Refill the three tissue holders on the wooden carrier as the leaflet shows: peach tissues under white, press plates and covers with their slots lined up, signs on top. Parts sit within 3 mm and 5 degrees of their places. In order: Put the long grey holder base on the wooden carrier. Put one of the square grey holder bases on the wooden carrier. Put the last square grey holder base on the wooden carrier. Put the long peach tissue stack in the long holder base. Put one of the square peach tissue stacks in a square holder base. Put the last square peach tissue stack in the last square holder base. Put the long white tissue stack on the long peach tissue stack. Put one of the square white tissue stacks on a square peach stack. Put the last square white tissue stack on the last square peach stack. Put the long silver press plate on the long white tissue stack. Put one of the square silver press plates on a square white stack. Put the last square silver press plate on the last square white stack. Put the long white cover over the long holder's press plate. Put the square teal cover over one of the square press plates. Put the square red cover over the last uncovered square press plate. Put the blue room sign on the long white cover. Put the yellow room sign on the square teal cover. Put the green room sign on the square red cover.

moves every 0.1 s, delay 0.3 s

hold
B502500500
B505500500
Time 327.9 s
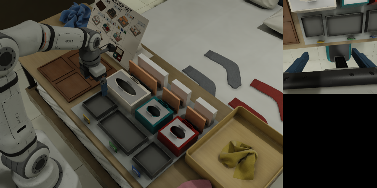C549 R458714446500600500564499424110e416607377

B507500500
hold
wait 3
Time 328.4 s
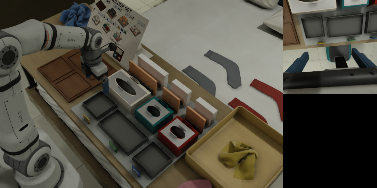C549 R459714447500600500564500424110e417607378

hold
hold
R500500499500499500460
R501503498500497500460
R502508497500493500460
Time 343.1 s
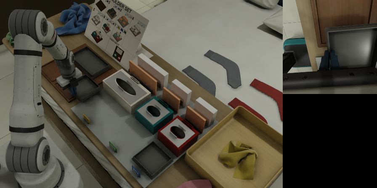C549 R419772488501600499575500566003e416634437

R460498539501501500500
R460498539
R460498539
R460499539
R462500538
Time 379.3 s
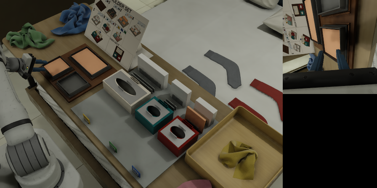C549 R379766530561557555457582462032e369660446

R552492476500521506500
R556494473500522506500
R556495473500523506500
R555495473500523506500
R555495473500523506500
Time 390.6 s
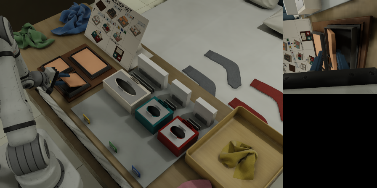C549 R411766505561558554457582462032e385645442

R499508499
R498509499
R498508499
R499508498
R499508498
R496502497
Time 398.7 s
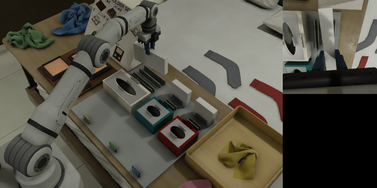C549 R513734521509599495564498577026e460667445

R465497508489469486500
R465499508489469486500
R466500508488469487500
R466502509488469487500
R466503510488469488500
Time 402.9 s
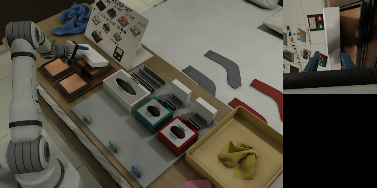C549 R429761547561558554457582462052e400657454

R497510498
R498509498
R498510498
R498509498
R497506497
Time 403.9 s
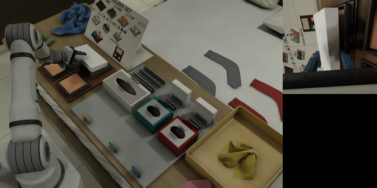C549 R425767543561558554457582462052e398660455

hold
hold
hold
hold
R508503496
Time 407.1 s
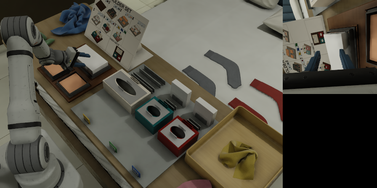C549 R436758529567558547448581474049e401648448

R554494476510534510500
R553495477510534510500
R551495478511534509500
R550495478511534508500
R548495478511534508500
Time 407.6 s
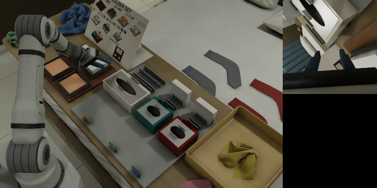C549 R463754517575565516434571524049e414646447

R548495478512533508500
R547495479512533508500
R546495480512533508500
R546495481513533508500
R546496482513533508500
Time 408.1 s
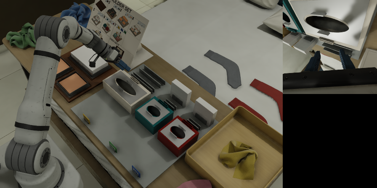C549 R488752506565575488454552571049e430646446

R546495482513533508500
R546495482514532509500
R546495482514532509500
R547494483515531509500
R547495484515531509500
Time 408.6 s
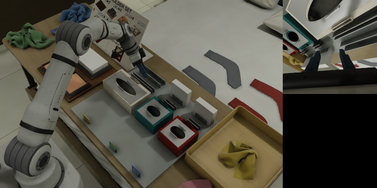C549 R511749496542587474498529596049e447649441

R548495484515531510500
R548494484515531510500
R547495486515530509500
R543497488514527508500
R532504491510520506500
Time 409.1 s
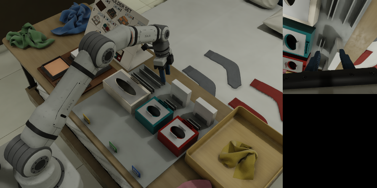C549 R535747487514598483548508587049e466654433

R519509494506512504500
R507508498503505502500
hold
hold
R500500500500500499500
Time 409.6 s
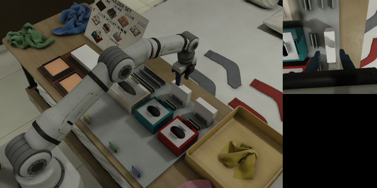C549 R551748482500600499576501566049e481664426

hold
hold
R500507500
R500515500
R500521500
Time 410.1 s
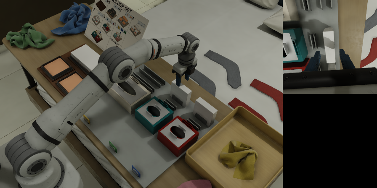C549 R551749482501600499576500565049e481664426

R500521500
R500519500
R499515499
R499509499
hold
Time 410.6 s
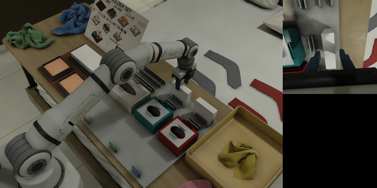C549 R551757482501600499576500565049e482667427

hold
R500499500500500500470
hold
hold
R500500500
hold
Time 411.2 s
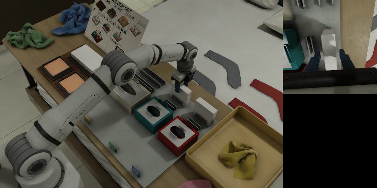C549 R551760482501600499576500565049e483669427

hold
hold
hold
R500489500
R500477500500500500492
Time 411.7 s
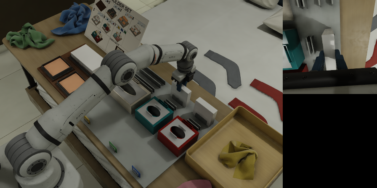C549 R551760482501600499576500565026e483669427

R498460501500499500500
R493452501499497499500
R481449504496491498500
R468455507493485497500
R456466510490480496500
R450476511489477495500
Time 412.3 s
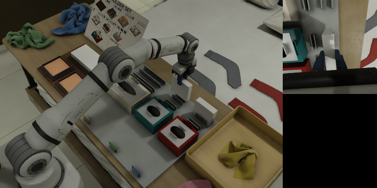C549 R550747482501600499575500567025e480663426

R446486512488475495500
R445492513488474494500
R444498513487474494500
R444501513487473494500
R444503514488473495500
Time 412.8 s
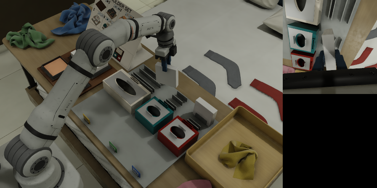C549 R529731487511598485548508587025e464647429

R446503515489472495500
R446504515489472494500
R445505515489471494500
R445506516490471494500
R446506517490470494500
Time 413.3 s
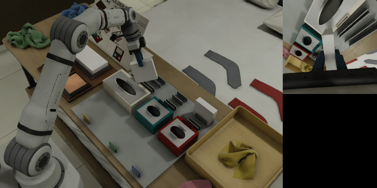C549 R502731495531592474505526597025e445640434

R446506516490470494500
R445507517490470493500
R445508518491470493500
R445509518491470493500
R445509518491471493500
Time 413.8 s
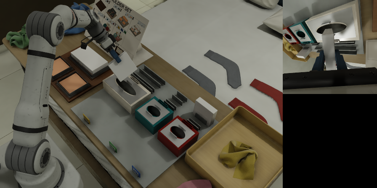C549 R474734504553583480461545581025e426637438

R445509518492471493500
R445510519493471493500
R445511519493471492500
R444512519493472492500
R443513519493473492500
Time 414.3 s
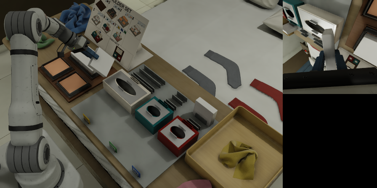C549 R447738514568573499435562544025e408638441

R444513519494473492500
R444513519494473491500
R443513519494473491500
R443514518494474492500
R445514517495475492500
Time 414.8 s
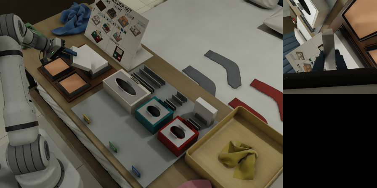C549 R418745524572564525433574502025e392643443

R451515516496477493500
R465516511497483495500
R480516506498491498500
R493511502499496499500
R498504501
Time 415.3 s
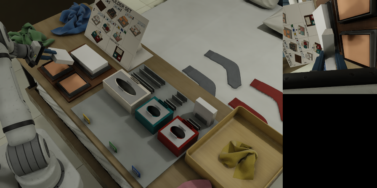C549 R391752534564558550452581468025e378651444

hold
hold
hold
R501505501
R502509502
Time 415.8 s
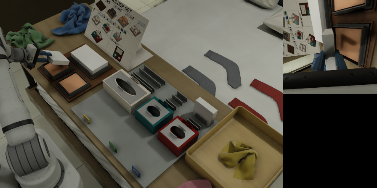C549 R385756535561558554457582462025e375654445

R502512502
R501510501
R501507500
R500504500501500500526
hold
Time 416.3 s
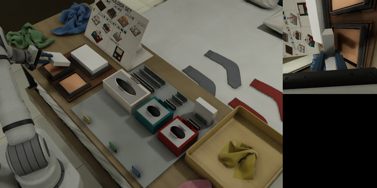C549 R386760536561558554457582462025e375656447

R500500500500500499500
hold
hold
hold
R500500499
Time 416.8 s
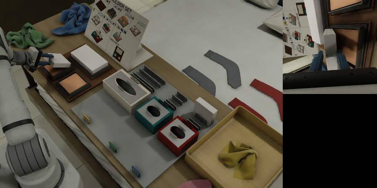C549 R386761536562557554457582462038e375658448

R499503498
R497507498
R497510498
R497511498
R499510498
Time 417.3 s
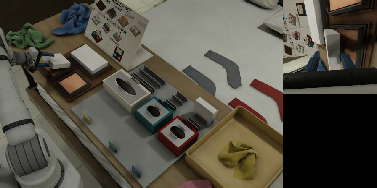C549 R386762536562557554457582462051e375658448

R499509498
R499508499
R497506498
R489495490
R480484481
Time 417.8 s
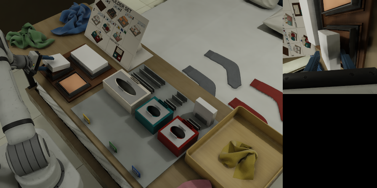C549 R385767535562557554457582462051e373661449

R481482482
R489489490
R497497497
hold
hold
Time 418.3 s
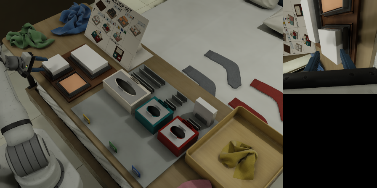C549 R378763529562557555457582462051e370658445

hold
R506492499500502501500
R513485495500505501497
R529483489501511503500
R544488483501517504500
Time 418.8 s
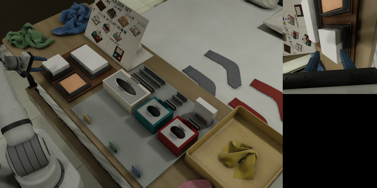C549 R378763529562557554457582462051e369657444

R554493480501521504500
R557495478501522504500
R556496478501523505500
R556496477501523505500
R556496477501523505500
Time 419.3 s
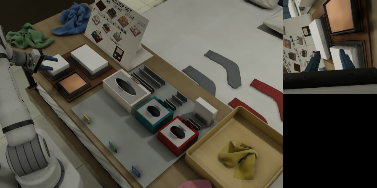C549 R397757521570560539445580476048e377650443

R556496477501523505500
R555496478501523505500
R555496478501524504500
R555497478502524504500
R554497478503525504500
